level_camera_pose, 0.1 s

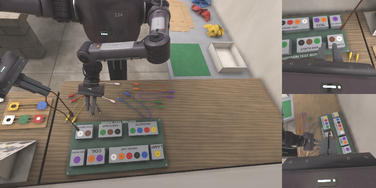R -259 404 227, 71 70 -7, -9 0 -100, 2. L -190 675 290, -8 70 -71, -99 1 12, 18. Base. Camera 1722, 8 87 49, 100 -9 0
R435601307571570493491500400002 L453669323492570429401501512018 B500500500

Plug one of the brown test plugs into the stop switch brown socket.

R434601305570571493490500400000 L439670322491570430401500513018
